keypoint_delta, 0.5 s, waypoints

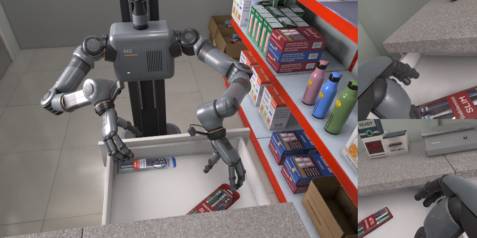R -150 657 626, 69 70 -15, -20 0 -98, 85, tips 17 -4 124, 28 97 125, 6 97 124, -17 97 121. L 138 757 564, -15 95 -28, -75 7 66, 96, tips 17 11 122, 29 -105 124, 6 -105 125, -18 -105 121. Camera 863, 0 66 75, 100 0 0

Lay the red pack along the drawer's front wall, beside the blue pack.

R499500500499500495501500504t500500500i500499500m500500500r500500500 L473566431532506558517519541t500500500i500500500m500500500r500500500
